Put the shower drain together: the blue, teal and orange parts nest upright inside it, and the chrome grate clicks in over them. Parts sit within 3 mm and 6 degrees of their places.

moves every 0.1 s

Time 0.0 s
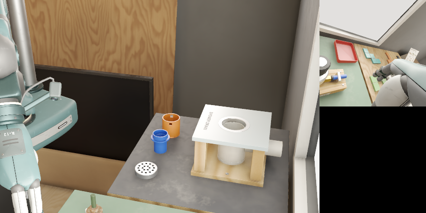C528 R450606372499600500536500407096t515488623i521606624m504606625e405543480

Rt500501500i500499500m500499500
R503500509500499500500t500512501i500488501m500488500
R508501523500497500500t500512501i500486501
R514501538500495500500t500512500i500488500m500488500
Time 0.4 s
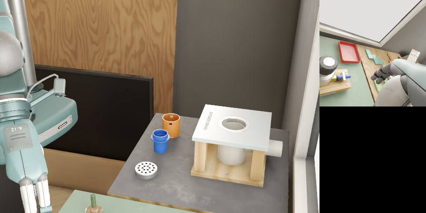C528 R452606378499600500539500408080t515499624i521593625m504595625e405542483

R517502548500493500500t500505500i500495500m500495500
R519503552500492500500t500504500m500495500
R520503553500492500500
R521503553501491500500t500501500m500498500
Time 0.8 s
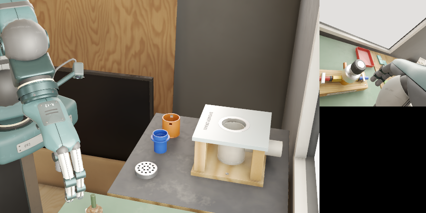C528 R460607399500600499549499413070t515504624i521589625m504590625e402537497

R521502553501491500500
R521502553501490500500
R521502554501490500500
R521503554501489500500
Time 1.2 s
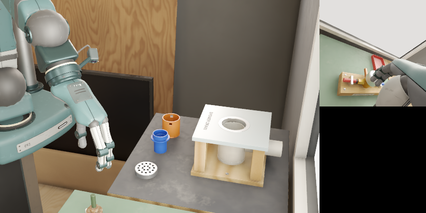C528 R468608420500600499561500420070t515504624i521589625m504589625e397534509

R521503554501489500500
R521503554501488500500
R522502554501488500500
R522502554501487500500
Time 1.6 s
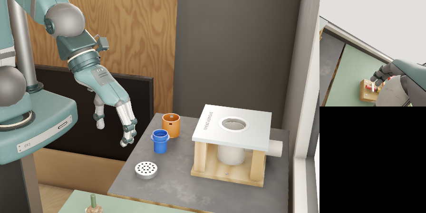C528 R475609441500600499573500432070t515504624i521589625m504589625e391534517

R522502555501487500500
R522503555501486500500
R522503556501486500500
R522502555501485500500
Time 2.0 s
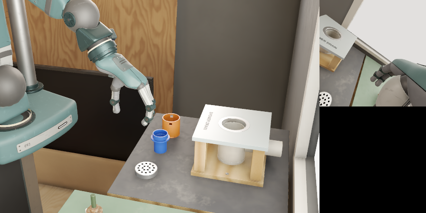C528 R483611462499600499585500447070t515504624i521589625m504589625e386534520

R522502556501485499500
R522503556501485499500
R522504556501485500500
R521507556501485500500
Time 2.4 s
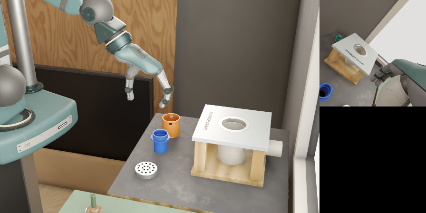C528 R492612484500600499594500467070t515504624i521589625m504589625e384534519

R521510556501485500500
R520515555501485500500
R520519553501486500500
R517526546501488499500
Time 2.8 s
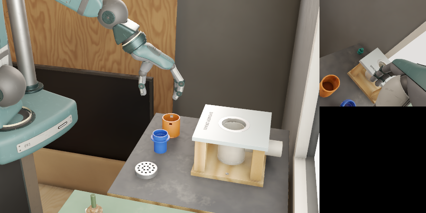C528 R499619504499600499599501486070t515504624i521589625m504589625e388534517

R514531537501491499500
R509532525501494500500
R505529515
R502520507
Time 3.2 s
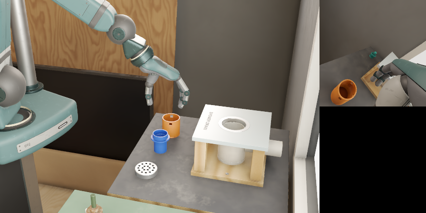C528 R502631512499600500600501493070t515504624i521589625m504589625e397534516

R501509503
hold
hold
R500501502500499500500
R504507507500498500500
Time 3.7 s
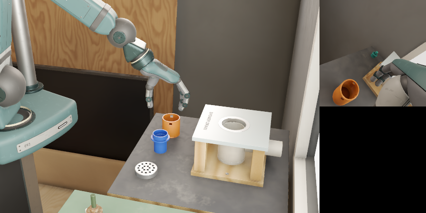C528 R503632513500600500600500494070t515504624i521589625m504589625e398534516

R507513513500496500500
R509517517500496500500
R508517517500496499500
R506515512500497499500
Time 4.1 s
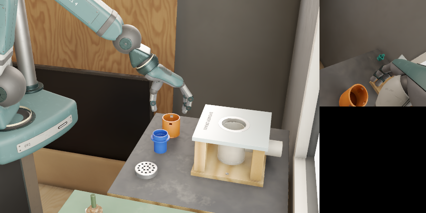C528 R506638519500600500600500499070t515504624i521589625m504589625e405535516

R503513507
R501508503
hold
R500500501
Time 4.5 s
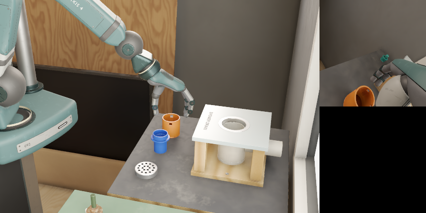C528 R507642521500600500600500500070t515504624i521589625m504589625e408536516

hold
hold
hold
R500505499t500503500i500499500m500499500
R500510499t500508500i500496500m500498500
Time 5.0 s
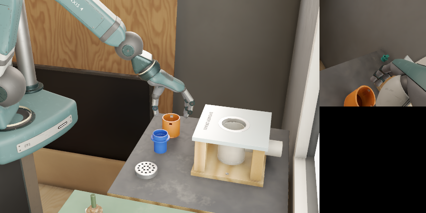C528 R507643521500600500600500500068t515506624i521589625m504589625e409536516

R501511500t500505500i500495500m500495500
R500509500t500501500i500499500m500499500
Rt500505500i500497500m500497500
R500502500t500501500i500499500m500499500
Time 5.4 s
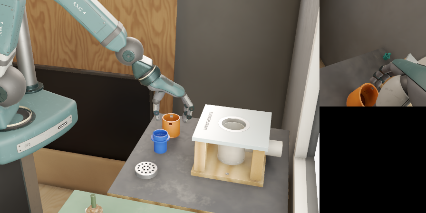C528 R507646521500600500600500500058t515511624i521585625m504585625e411536516

Rt500505500i500497500m500498500
Rt500504500i500496500m500495500
Rt500504500i500495500
Rt500504500i500495500m500495500
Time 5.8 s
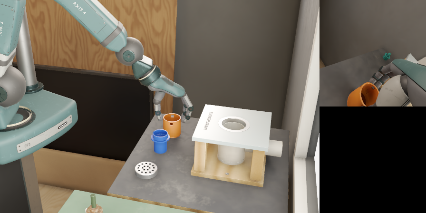C528 R507646521500600500600500500050t515515624i521580625m504581625e411536516

Ri500495500m500495500
Rt500499500i500500499m500495500
Rt500501500i500499500m500499500
Rt500507499i500496499
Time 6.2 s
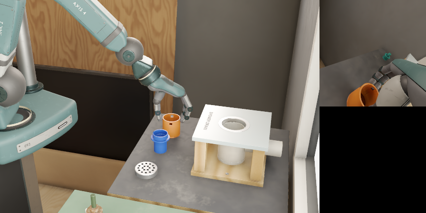C528 R507646521500600500600500500049t515514624i521579625m504578626e411536516

Rt501513498i500492499m500498499
Rt501514498i500492499m500496499
Rt501514498i500491499m500495498
Rm500495499
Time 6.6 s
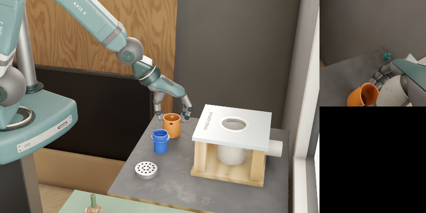C528 R507646521500600500600500500046t515517624i521578625m504578625e411536516

hold
hold
R500487500
R500473499
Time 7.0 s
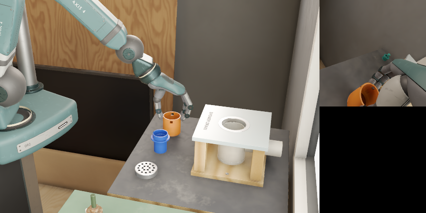C528 R507643521500600500600500500046t515517624i522578625m504578625e410536516

R502459497
R506452494500501500500
R513451489500503501500
R519454483500504501500
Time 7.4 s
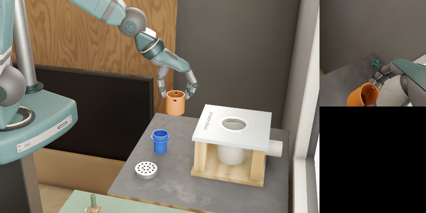C528 R510624517500600500600500498046t515517624i522578625m504578625e402535516

R526462476500505500500
R531470470500506500500
R536481466500507500500
R538490464500507500500
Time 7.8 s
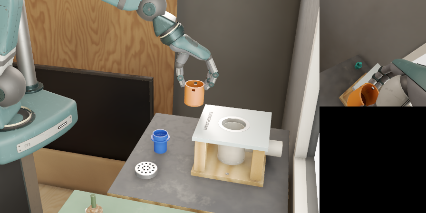C528 R524613505499600500599501489046t515517624i522578625m504578625e409536515

R539497463500507499500
R539499462500506499500
R536501465499505499500
R532501469499504499500
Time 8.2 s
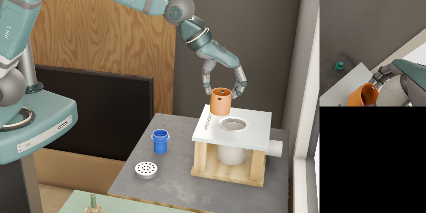C528 R539613491499600500598501481046t515517624i522578625m504578625e424540510

R525501474500504499500
R519500480
R511500488
hold
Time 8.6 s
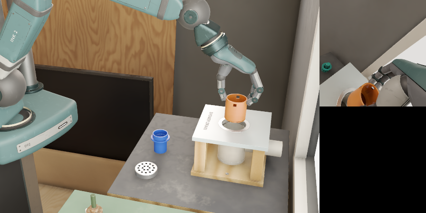C528 R546613484500600500597500478046t515517624i522578625m504578625e432545507

R500500499500500500500
R499500500
hold
R500501500
R499506501
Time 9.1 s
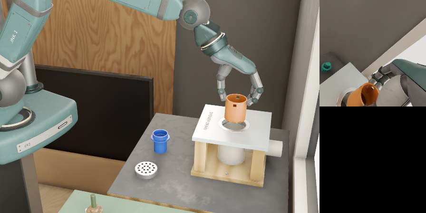C528 R546613484500600500597500478046t515517624i522578625m504578625e432545507

R499513503
R499519503
R500521501
R500522500
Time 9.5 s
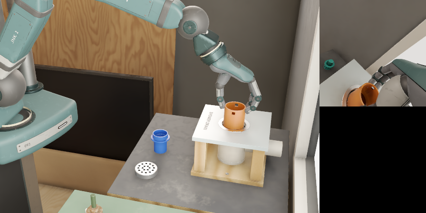C528 R546620485500600500597500478046t515517624i522578625m504578625e433545507

R499521500
R500518500
R500514500t501510499i499493500m500496500
R500507500t500503500i500498500m500499500
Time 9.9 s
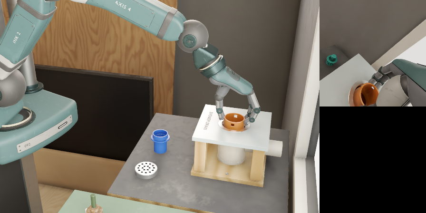C528 R546628485500600500597500478046t515516624i521578625m504578625e435547506

Rt500499500i500501500m500501500
Rt500497500i500503500m500503500
Rt500496500i500504500m500504500
hold
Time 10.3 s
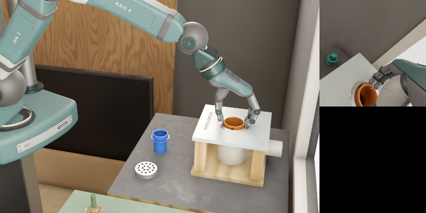C528 R545628485500600500597500478052t515513624i521581625m504581626e435547506

hold
hold
Rt500499500
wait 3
R491491502t500498500i500502500m500502500
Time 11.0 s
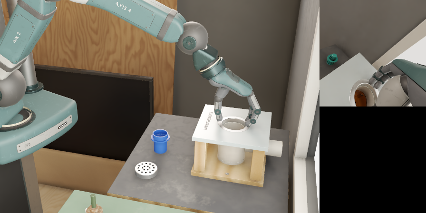C528 R545628485500600500597500478056t515511624i522582625m504582626e435547506

R481482505
R466482509
R456492512500499500500
R451500514
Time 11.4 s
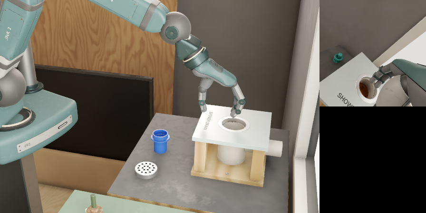C528 R533623489500600500598500478059t515510624i522584625m504584626e423540509

R449505515
R449509514500499501500
R451512513
R454516513500499501500
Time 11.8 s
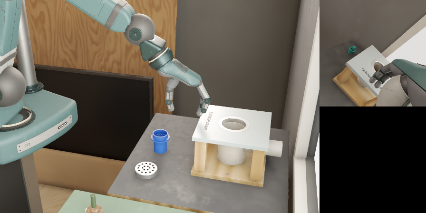C528 R513626494500600500598499479059t515509624i522584625m504584626e406535513

R458521512
R470527509
R483531505
R493528502
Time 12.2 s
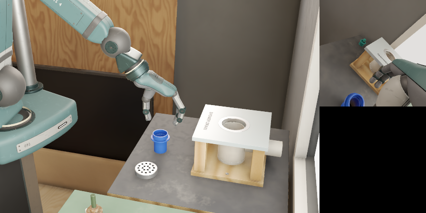C528 R500636498500600500598500480059t515509624i522584625m504584626e399534515

R497522501
R499511501500500500500
R500504500
hold
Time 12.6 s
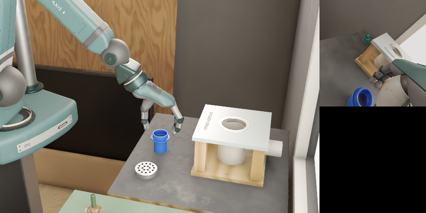C528 R499642499500600500598500480059t515509624i522584625m504584626e402535514

hold
R501505500t500501500
R501509500t500505500i499497500m500498500
R500511500i500495500m500495500
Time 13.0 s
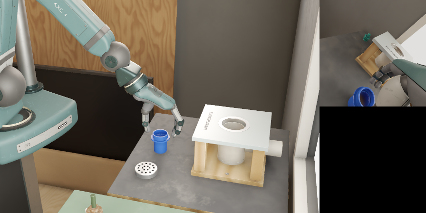C528 R499645499500600500598500480056t515512624i521583625m504583626e404535514

R499508500i500497500m500498500
R500505500t500508499i500495499m500497499
Rt500502500i500498500
Rt500506500i500495500m500496500
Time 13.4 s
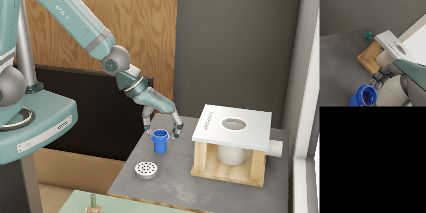C528 R499647499500600500598500480046t515517624i521578625m504579625e406535513

Rt500503500i500496500m500496500
Rt500503500i500496500m500496500
Rt500503500i500496500m500495500
Ri500496500
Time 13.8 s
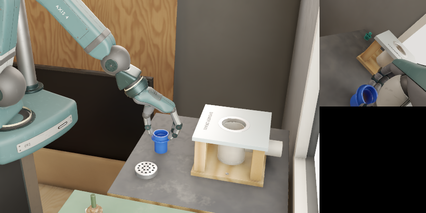C528 R499646499500600500598500480038t515520624i521573625m504574625e406535513

Rt500499500i500499500m500501500
Rt500504500i500499500m500499500
Rt500510498i500496499m500498499
hold
Ri500494499m500496499
